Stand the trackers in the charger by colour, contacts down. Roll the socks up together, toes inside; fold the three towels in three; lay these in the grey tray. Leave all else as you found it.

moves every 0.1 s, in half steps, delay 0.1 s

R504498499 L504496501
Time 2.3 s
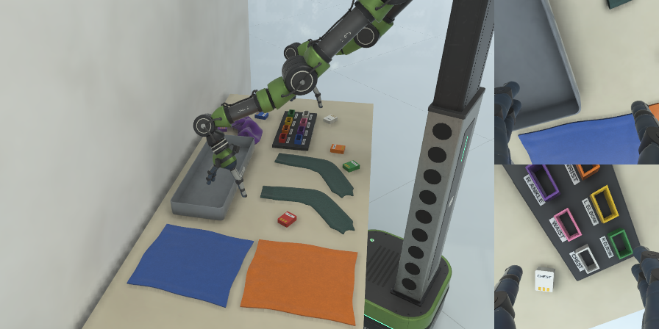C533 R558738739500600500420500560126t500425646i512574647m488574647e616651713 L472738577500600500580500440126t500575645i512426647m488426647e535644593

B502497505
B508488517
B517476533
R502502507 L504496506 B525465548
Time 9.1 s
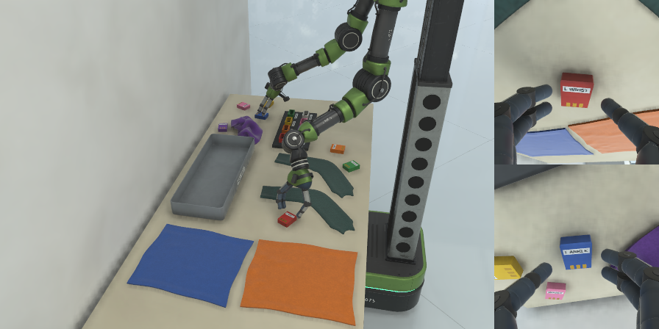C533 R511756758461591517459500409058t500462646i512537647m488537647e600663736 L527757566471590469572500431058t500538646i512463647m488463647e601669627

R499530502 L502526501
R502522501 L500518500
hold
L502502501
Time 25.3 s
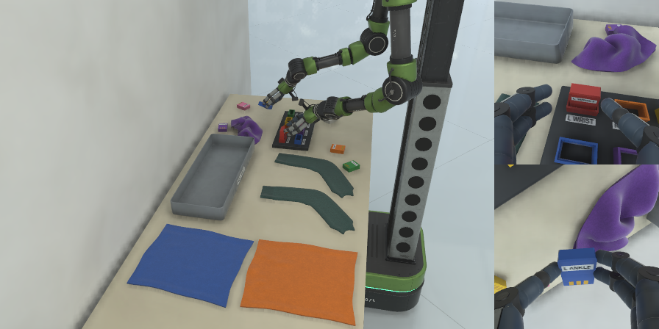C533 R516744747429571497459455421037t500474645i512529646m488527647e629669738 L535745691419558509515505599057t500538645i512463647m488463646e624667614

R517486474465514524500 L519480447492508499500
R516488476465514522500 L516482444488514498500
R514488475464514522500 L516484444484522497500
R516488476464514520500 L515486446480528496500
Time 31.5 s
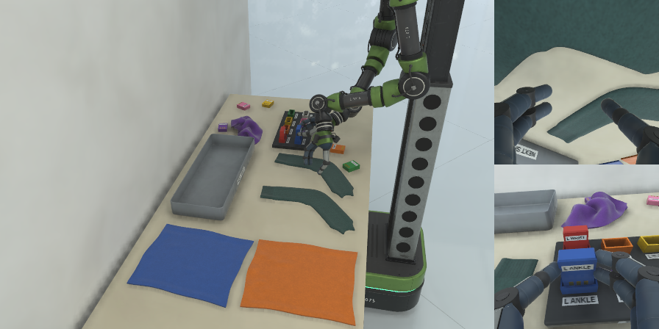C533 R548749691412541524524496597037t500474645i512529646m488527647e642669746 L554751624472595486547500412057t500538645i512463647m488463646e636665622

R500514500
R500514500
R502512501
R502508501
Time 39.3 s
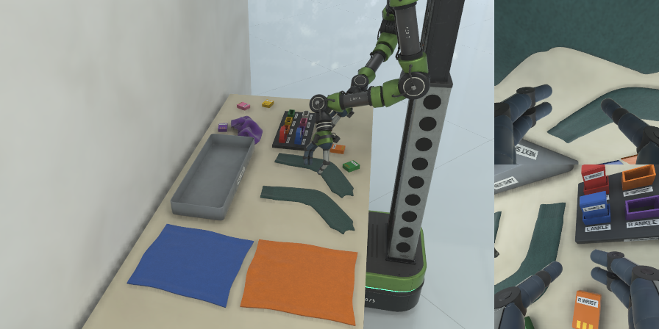C533 R573744682437576485511527596042t500470646i512529647m488528647e657663764 L554751624472595486547500412057t500538645i512463647m488463646e636665622

R521506492490496474500
R518506495490498472500i500502500m500502500
R516506495492498472500
R514508496492500472500
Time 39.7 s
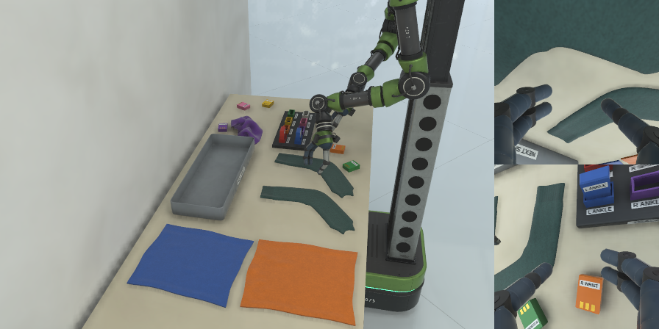C533 R576745680449583479513531594057t500462645i512536647m488536646e659663764 L554751624472595486547500412057t500538645i512463647m488463646e636665622

R512506495492500472500
R509506497495500471500
R509506497495500471500
R508506496497500472500
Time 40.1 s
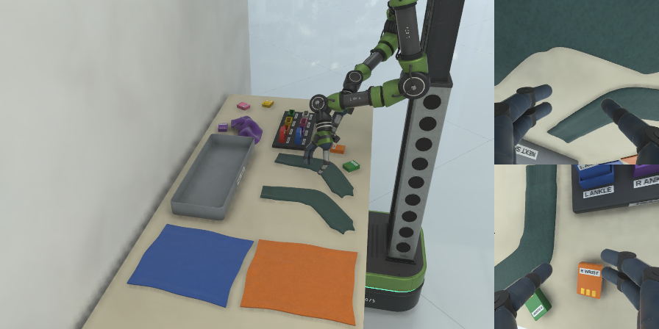C533 R579747679463590476518532593057t500462645i512537647m488537646e660663761 L554751624472595486547500412057t500538645i512463647m488463646e636665622

R508508496498502472500
R508508496499502470500
R507508498501502471500
R505508497501500471500
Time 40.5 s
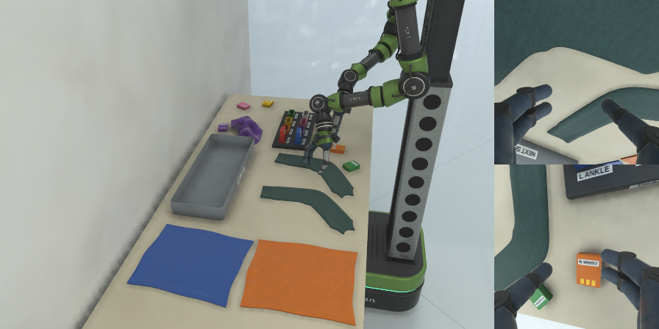C533 R580748679477594475524530592057t500462645i512537647m488537646e659664757 L554751624472595486547500412057t500538645i512463647m488463646e636665622

R505508497503500472500
R505510497505500470500
R503510497505500470500
R503510497507500471500
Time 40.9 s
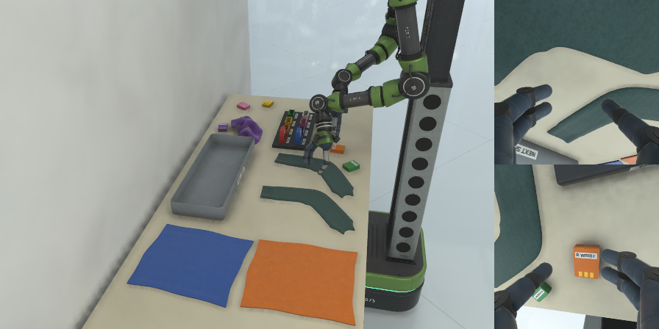C533 R581750678493597476528524593057t500462645i512537647m488537646e657666753 L554751624472595486547500412057t500538645i512463647m488463646e636665622

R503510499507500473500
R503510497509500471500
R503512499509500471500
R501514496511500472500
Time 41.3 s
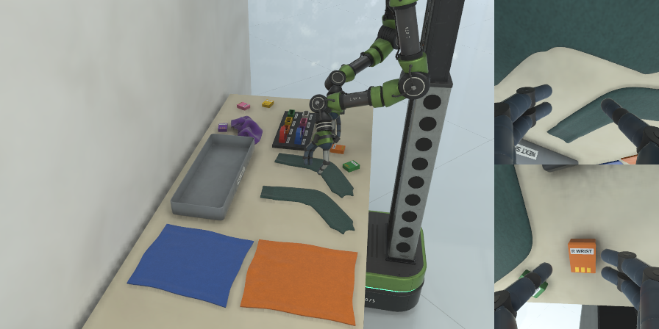C533 R582752678509598480532516594057t500462645i512537647m488537646e651668748 L554751624472595486547500412057t500538645i512463647m488463646e636665622

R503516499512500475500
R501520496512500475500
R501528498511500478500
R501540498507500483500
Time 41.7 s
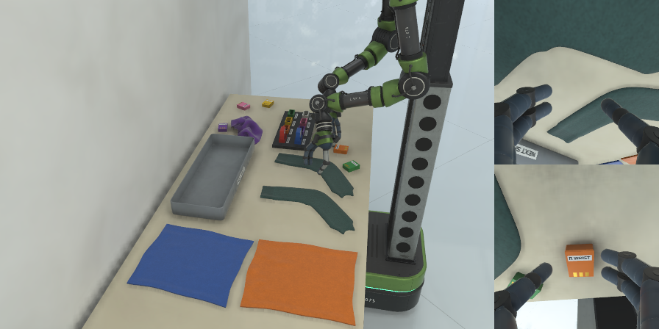C533 R583755678524596487533505594057t500462645i512537647m488537646e644669744 L554751624472595486547500412057t500538645i512463647m488463646e636665622

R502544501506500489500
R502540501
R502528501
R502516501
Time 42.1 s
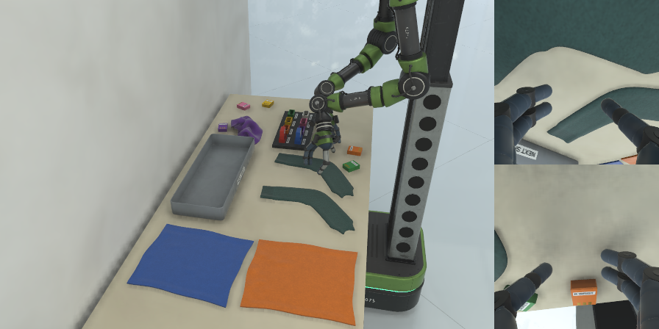C533 R583761678530595490533500594057t500462645i512537647m488537646e638669740 L554751624472595486547500412057t500538645i512463647m488463646e636665622

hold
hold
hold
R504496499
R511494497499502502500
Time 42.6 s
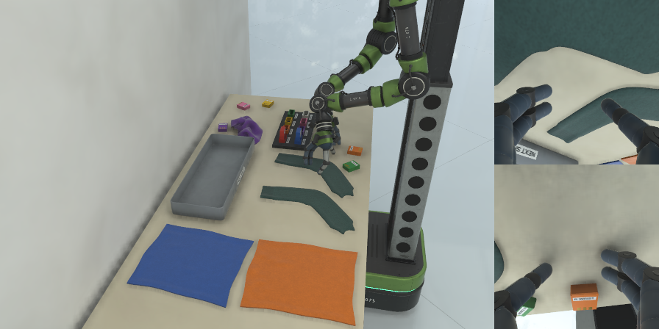C533 R583763678530595490533500594057t500462645i512537647m488537646e637669739 L554751624472595486547500412057t500538645i512463647m488463646e636665622

R523490495
R532488491499504502500
R543490491499504502500
R550494489499504502500
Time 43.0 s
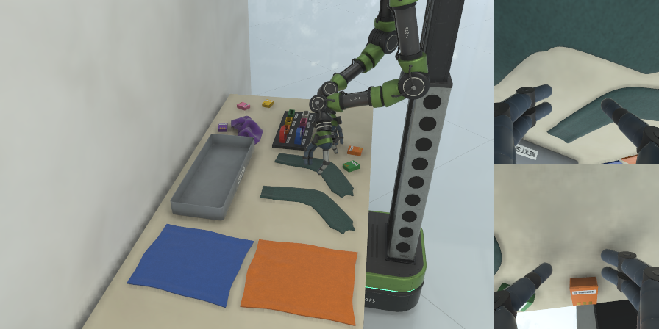C533 R586761676529595489535500594057t500462645i512537647m488537646e640669741 L554751624472595486547500412057t500538645i512463647m488463646e636665622

R552498487
R552502487500502500500
R550504487
R545508489
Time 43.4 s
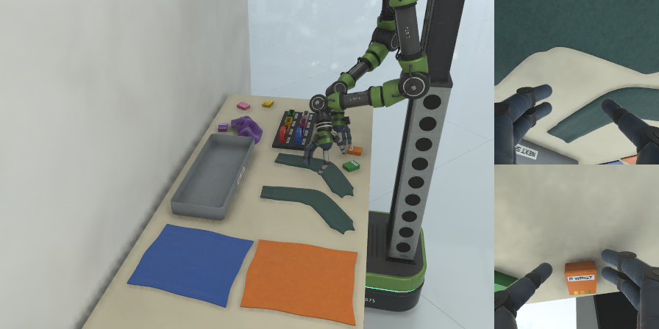C533 R595761674528595489536500593057t500462645i512537647m488537646e644669745 L554751624472595486547500412057t500538645i512463647m488463646e636665622

R535510490
R523508493
R516506497
hold
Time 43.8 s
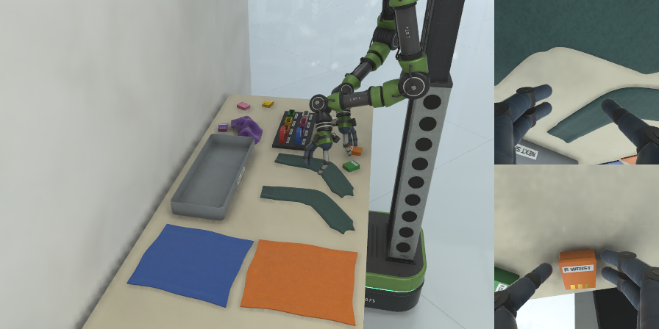C533 R600762673528595489536500593057t500462645i512537647m488537646e646668748 L554751624472595486547500412057t500538645i512463647m488463646e636665622

hold
hold
Rt500504500i500496500m500496500
Rt500505500i500495500m500495500
Rt500505500i500495500
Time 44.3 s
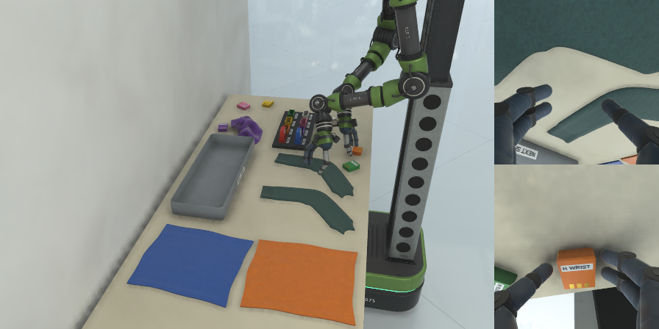C533 R601763673528595489536500593054t500464645i512536647m488535646e646668748 L554751624472595486547500412057t500538645i512463647m488463646e636665622

Rt500505500i500495500m500495500
R500500500t500505500i500495500m500495500
Rt500505500i500495500m500495500
Rt500505500i500495500m500495500
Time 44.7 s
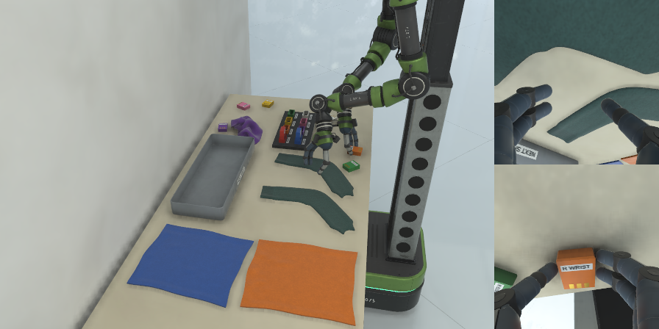C533 R601763673528595489536500593044t500469645i512531647m488530646e646668748 L554751624472595486547500412057t500538645i512463647m488463646e636665622

Rt500505500i500495500m500495500
Rt500501500i500499500m500499500
Rt500507498i500495499m500495499
Rt500513495i500490497m500490497
Rt500518494i500486496m500486496
hold
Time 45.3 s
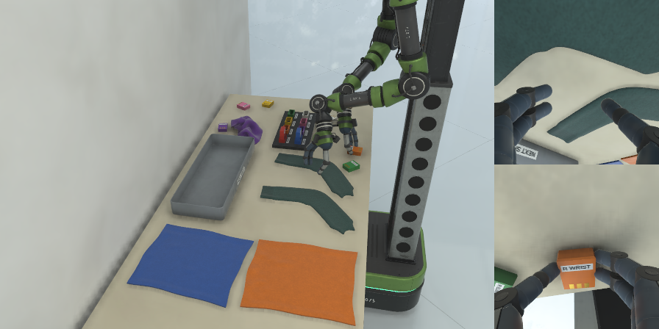C533 R601763673528595489536500593038t500473645i512528647m488528647e646668748 L554751624472595486547500412057t500538645i512463647m488463646e636665622

Ri500486496m500486496
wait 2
R502488501
R501472503
R498446508
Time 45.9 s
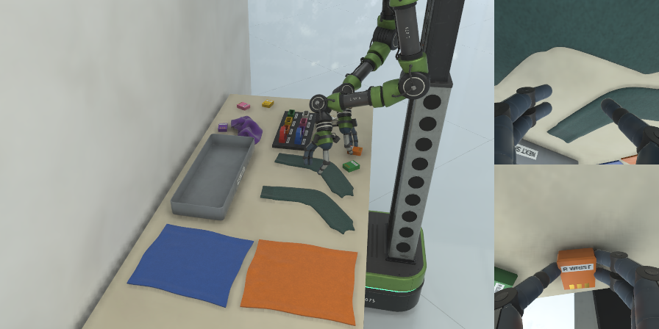C533 R601762673528595489536500593037t500474645i512527646m488527646e646668748 L554751624472595486547500412057t500538645i512463647m488463646e636665622

R489424513
R471412524498506508500
R457410535496512513500
R444420543496516524500
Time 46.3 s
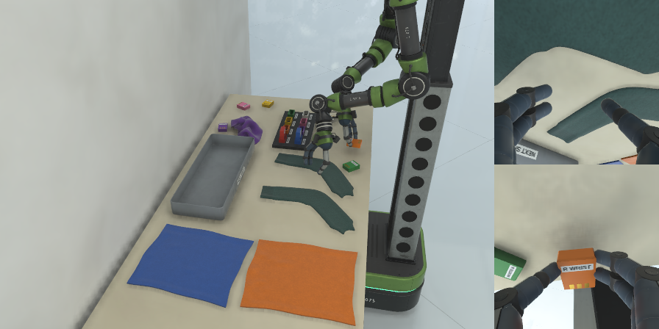C533 R599752675527596488537501593037t500474645i512527646m488527646e650667751 L554751624472595486547500412057t500538645i512463647m488463646e636665622

R441432546498518533500
R439448546502516539500
R440458544505514542500
R440468542509510543500
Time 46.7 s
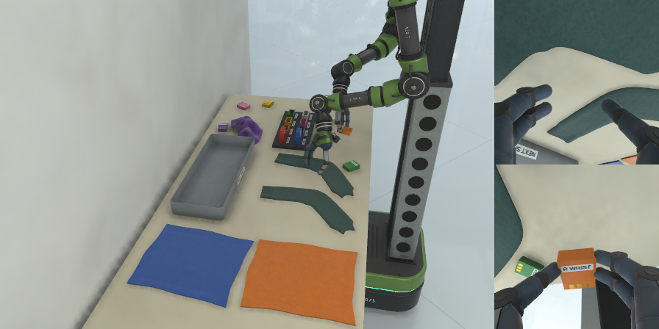C533 R589740682510598485545509589037t500474645i512527646m488527646e658665755 L554751624472595486547500412057t500538645i512463647m488463646e636665622

R441474540511508544500
R443480539513506544500
R443482539516504543500
R446486537516504543500
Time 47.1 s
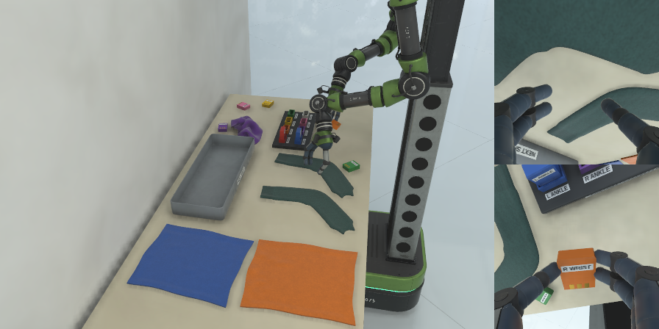C533 R578736689486599490546515587037t500474645i512527646m488527646e663663758 L554751624472595486547500412057t500538645i512463647m488463646e636665622

R447488535516502543500
R447492533518500543500
R447494533518498542500
R449498534520498542500
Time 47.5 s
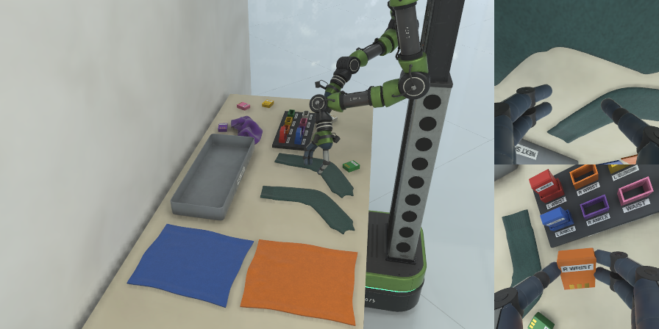C533 R569733695463593499543518588037t500474645i512527646m488527646e665662759 L554751624472595486547500412057t500538645i512463647m488463646e636665622

R449500534521496540500
R450502532521496540500
R448502532521494540500
R450504530523494539500
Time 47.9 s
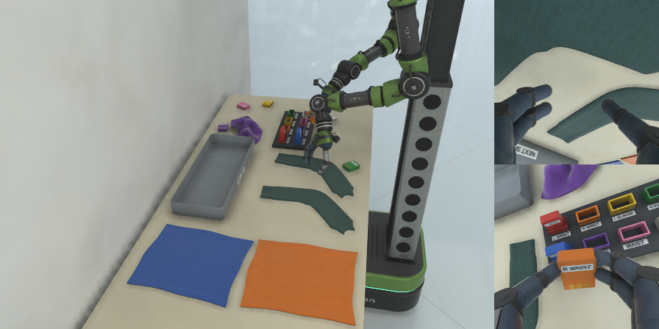C533 R560733700442581508538517591037t500474645i512527646m488527646e665662759 L554751624472595486547500412057t500538645i512463647m488463646e636665622

R450506530523494539500
R448510530524494537500
R448514532524492537500
R445518533526492536500
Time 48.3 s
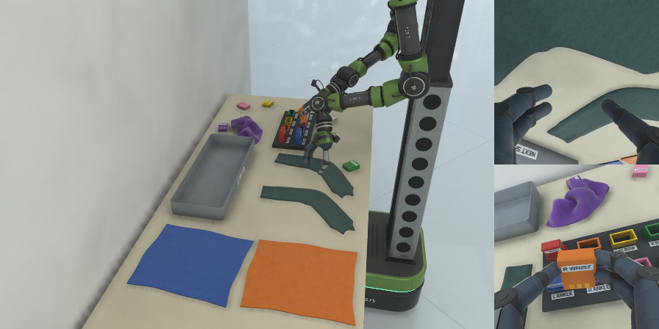C533 R551734706426565515531513594037t500474645i512527646m488527646e663664756 L554751624472595486547500412057t500538645i512463647m488463646e636665622

R443522534527492534500
R441532534524492529500
R442542532520494521500
R455544523
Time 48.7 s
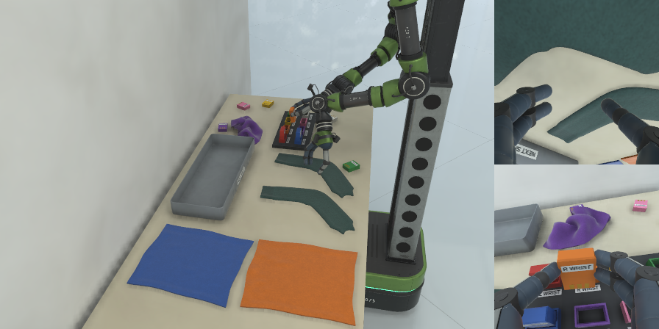C533 R541737711414547520525504597037t500474645i512527646m488527646e658666750 L554751624472595486547500412057t500538645i512463647m488463646e636665622

R470540514
R487526506
R497512503502500501500
R502504501
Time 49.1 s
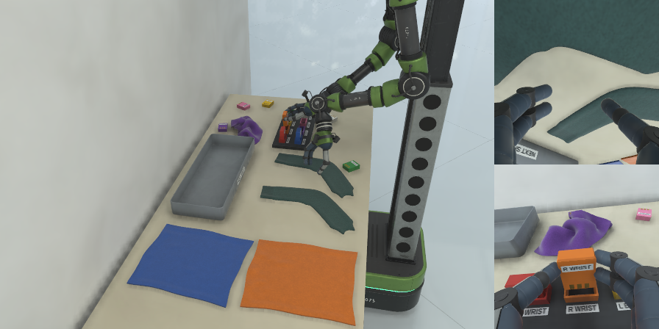C533 R535744714411541521523500597037t500474645i512527646m488527646e652668745 L554751624472595486547500412057t500538645i512463647m488463646e636665622

hold
hold
hold
hold
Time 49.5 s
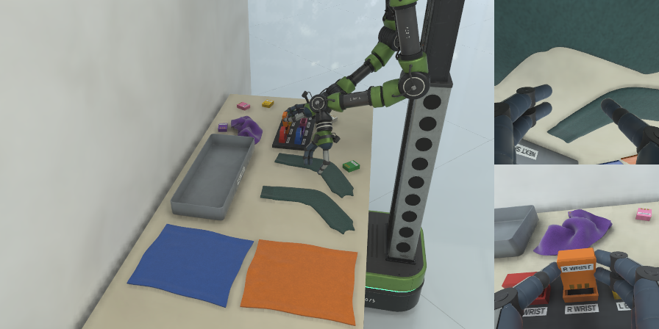C533 R535744714411541521523500597037t500474645i512527646m488527646e651668745 L554751624472595486547500412057t500538645i512463647m488463646e636665622

hold
R500500500
R500504500500502500500
R500510500
R502512501500504500500
R502514501
